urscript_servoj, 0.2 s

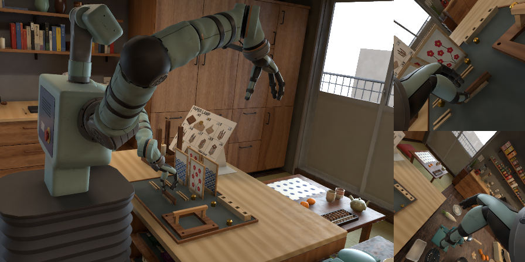R joints 36 129 -9 104 145 -81 41, 380 -409 525, 0 0 -100, 100 0 0, 81, tips 13 -10 103, 18 89 104, 3 89 105. L joints 72 38 -100 119 53 -96 142, 386 66 56, 0 0 -100, -100 0 0, 21, tips 13 -22 104, 18 -56 105, 4 -56 105. Torso joints 305. Base. Camera -251 -1069 664, 53 80 -27, 84 -53 8
servoj([0.6271, 2.2541, -0.1509, 1.8151, 2.5381, -1.4224, 0.7091]) # right
rq_move(0) # right
set_thumb([0.013, -0.010, 0.103]) # right
set_index([0.018, 0.089, 0.104]) # right
set_middle([0.003, 0.089, 0.105]) # right
servoj([1.2641, 0.6594, -1.7376, 2.0701, 0.9312, -1.6774, 2.4803]) # left
rq_move(187) # left
set_thumb([0.013, -0.022, 0.104]) # left
set_index([0.018, -0.056, 0.105]) # left
set_middle([0.004, -0.056, 0.105]) # left
set_torso([0.305])
set_base([0.000, 0.000, 0.0000])

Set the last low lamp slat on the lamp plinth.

servoj([1.2651, 0.6621, -1.7392, 2.0716, 0.9268, -1.6694, 2.4702]) # left
set_base([0.000, 0.000, 0.0001])
